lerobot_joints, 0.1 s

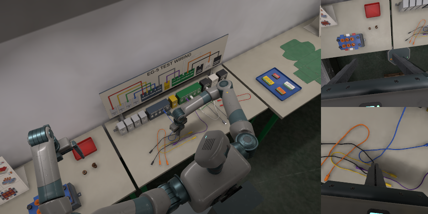R joints 82 33 -104 118 75 -77 77, 493 -121 48, 0 0 -100, 18 -98 0, 2. L joints 0 125 18 91 126 -104 11, 428 551 542, 0 0 -100, 0 -100 0, 128. Torso joints 787. Base. Camera -135 354 1513, 50 -28 -82, -53 -85 -4
{"right_j1.pos": 82.2, "right_j2.pos": 32.9, "right_j3.pos": -104.4, "right_j4.pos": 117.7, "right_j5.pos": 74.8, "right_j6.pos": -76.8, "right_j7.pos": 76.8, "right_grip.pos": 2, "left_j1.pos": 0.0, "left_j2.pos": 124.7, "left_j3.pos": 17.5, "left_j4.pos": 91.0, "left_j5.pos": 126.2, "left_j6.pos": -103.6, "left_j7.pos": 11.1, "left_grip.pos": 100, "t1.pos": 787.4, "forward.pos": 0.0, "left.pos": 0.0, "turn_left.pos": 0.0}

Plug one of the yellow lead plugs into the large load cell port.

{"right_j1.pos": 87.0, "right_j2.pos": 29.7, "right_j3.pos": -101.2, "right_j4.pos": 118.9, "right_j5.pos": 81.3, "right_j6.pos": -80.4, "right_j7.pos": 79.5, "right_grip.pos": 0, "left_j1.pos": -0.1, "left_j2.pos": 124.7, "left_j3.pos": 17.5, "left_j4.pos": 90.9, "left_j5.pos": 126.2, "left_j6.pos": -103.6, "left_j7.pos": 11.0, "left_grip.pos": 100, "t1.pos": 787.1, "forward.pos": -0.1, "left.pos": 0.0, "turn_left.pos": 0.0}
